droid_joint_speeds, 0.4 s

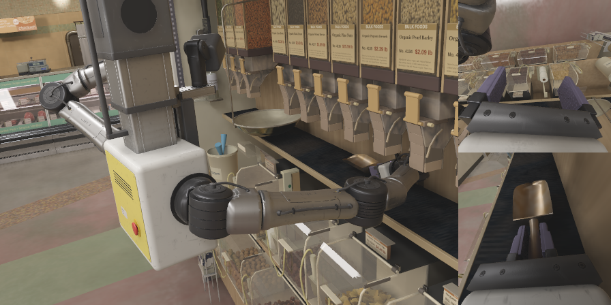R joints 81 22 -84 45 -29 58 -87, 736 -93 437, 17 92 -35, 99 -15 9, 21. L joints 47 133 -1 129 148 -107 -1, 150 380 716, 0 0 -100, 49 87 0, 94. Torso joints 558. Base. Camera -319 -1004 995, 45 83 -32, 86 -50 -10

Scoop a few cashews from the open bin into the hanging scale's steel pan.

[0.05, 0.55, -0.19, 1.22, -0.10, -0.72, 0.37, 1.00, 0.00, 0.00, 0.00, 0.00, 0.00, 0.00, 0.00, 0.00, 0.000, 0.000, 0.000, 0.000]
